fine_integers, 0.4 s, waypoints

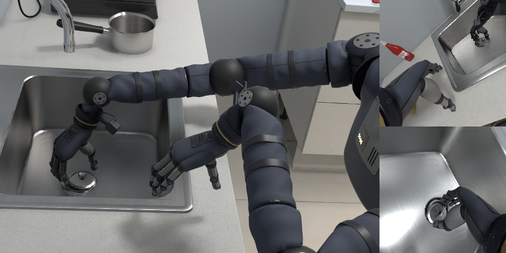R 722 -208 36, -21 -12 -97, 84 48 -24, 58, tips 15 10 126, 21 83 127, 4 82 127, -13 84 124, -29 82 111. L 493 52 244, 0 0 -100, -100 0 0, 96, tips 15 12 123, 21 -106 124, 4 -106 125, -13 -107 122, -28 -104 102. Camera 617 860 965, -12 -80 -58, -99 7 10
72157,-20759,3579,-15074,-25982,3162,5771,1496,970,12568,2127,8324,12695,408,8157,12671,-1312,8406,12371,-2925,8236,11077,49259,5156,24395,22197,-22218,-11,9600,1502,1195,12310,2112,-10563,12425,401,-10617,12530,-1257,-10691,12154,-2816,-10435,10223

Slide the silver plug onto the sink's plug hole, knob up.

71855,-20955,7892,-15089,-25980,3148,8030,1496,-130,12457,2129,9415,12574,398,9435,12501,-1283,9493,12125,-2782,9586,10675,49207,5115,24431,22200,-22226,-4,9600,1502,1195,12310,2112,-10563,12425,401,-10617,12531,-1257,-10691,12154,-2816,-10435,10223
